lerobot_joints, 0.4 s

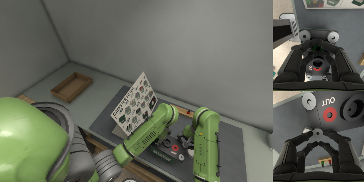R joints -15 -22 66 69 120 149 59, 439 -99 959, -1 0 -100, 26 97 0, 25, tips 17 -22 146, 18 20 146, -18 6 146, -18 -8 146. L joints -26 -31 72 71 122 145 -34, 393 48 956, 0 0 -100, 100 -3 0, 0, tips 19 2 145, 18 -7 145, -18 -3 145, -18 6 145. Torso joints 792. Base. Camera 100 36 1638, 60 31 -74, 46 -89 0
{"right_j1.pos": -15.2, "right_j2.pos": -22.2, "right_j3.pos": 65.8, "right_j4.pos": 69.0, "right_j5.pos": 119.5, "right_j6.pos": 148.7, "right_j7.pos": 59.5, "right_grip.pos": 20, "right_thumb_x.pos": 16.6, "right_thumb_y.pos": -21.5, "right_thumb_z.pos": 145.9, "right_index_x.pos": 18.4, "right_index_y.pos": 19.7, "right_index_z.pos": 146.3, "right_middle_x.pos": -18.4, "right_middle_y.pos": 6.4, "right_middle_z.pos": 146.0, "right_ring_x.pos": -18.4, "right_ring_y.pos": -8.2, "right_ring_z.pos": 145.7, "left_j1.pos": -25.6, "left_j2.pos": -31.3, "left_j3.pos": 71.7, "left_j4.pos": 70.8, "left_j5.pos": 122.2, "left_j6.pos": 144.8, "left_j7.pos": -33.7, "left_grip.pos": 0, "left_thumb_x.pos": 18.6, "left_thumb_y.pos": 2.3, "left_thumb_z.pos": 144.7, "left_index_x.pos": 18.4, "left_index_y.pos": -6.8, "left_index_z.pos": 144.8, "left_middle_x.pos": -18.4, "left_middle_y.pos": -3.0, "left_middle_z.pos": 144.8, "left_ring_x.pos": -18.4, "left_ring_y.pos": 6.1, "left_ring_z.pos": 144.7, "t1.pos": 792.2, "forward.pos": 0.0, "left.pos": 0.0, "turn_left.pos": 0.0}

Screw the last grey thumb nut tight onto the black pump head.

{"right_j1.pos": -15.2, "right_j2.pos": -22.0, "right_j3.pos": 65.8, "right_j4.pos": 68.8, "right_j5.pos": 119.4, "right_j6.pos": 148.8, "right_j7.pos": 59.5, "right_grip.pos": 31, "right_thumb_x.pos": 17.7, "right_thumb_y.pos": -27.5, "right_thumb_z.pos": 146.7, "right_index_x.pos": 18.4, "right_index_y.pos": 25.6, "right_index_z.pos": 146.7, "right_middle_x.pos": -18.4, "right_middle_y.pos": 23.7, "right_middle_z.pos": 146.5, "right_ring_x.pos": -18.4, "right_ring_y.pos": -22.9, "right_ring_z.pos": 146.3, "left_j1.pos": -25.4, "left_j2.pos": -31.1, "left_j3.pos": 69.8, "left_j4.pos": 71.6, "left_j5.pos": 123.5, "left_j6.pos": 143.4, "left_j7.pos": -32.8, "left_grip.pos": 0, "left_thumb_x.pos": 17.9, "left_thumb_y.pos": -23.4, "left_thumb_z.pos": 127.2, "left_index_x.pos": 18.4, "left_index_y.pos": 30.9, "left_index_z.pos": 118.2, "left_middle_x.pos": -18.4, "left_middle_y.pos": 34.2, "left_middle_z.pos": 117.2, "left_ring_x.pos": -18.4, "left_ring_y.pos": -31.2, "left_ring_z.pos": 118.2, "t1.pos": 791.5, "forward.pos": 0.0, "left.pos": -0.1, "turn_left.pos": 0.0}
